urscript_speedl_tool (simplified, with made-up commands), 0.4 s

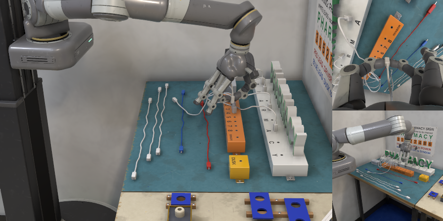R 185 722 1548, -10 99 10, -91 -5 -42, 6, tips 0 -17 157, 30 95 176, 0 12 160, -30 105 172. Base. Camera 1660, -1 44 90, 100 3 0

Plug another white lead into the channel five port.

speedl(in_tool([-0.109, -0.107, 0.080, -0.01, -0.24, -0.11]), a=5)
rq_move(255)
set_thumb([0.000, 0.000, 0.000])
set_index([0.000, 0.000, 0.000])
set_middle([0.000, 0.000, 0.000])
set_ring([0.000, 0.000, 0.000])
set_base([0.000, 0.000, 0.000])
